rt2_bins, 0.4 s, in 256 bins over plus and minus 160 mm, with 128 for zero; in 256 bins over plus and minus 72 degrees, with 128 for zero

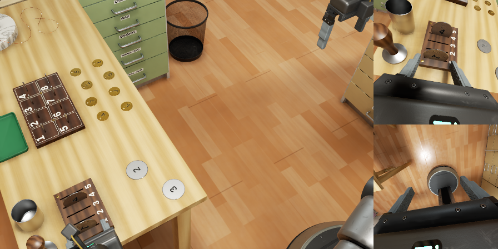R 457 21 272, 0 0 -100, 0 -100 0, 110. L 406 736 40, 77 -1 -64, -1 -100 0, 70. Camera 17 697 889, 51 -29 -81, -50 -87 0

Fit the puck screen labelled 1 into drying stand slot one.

0 128 128 128 128 128 128 0 101 128 167 128 128 128 93
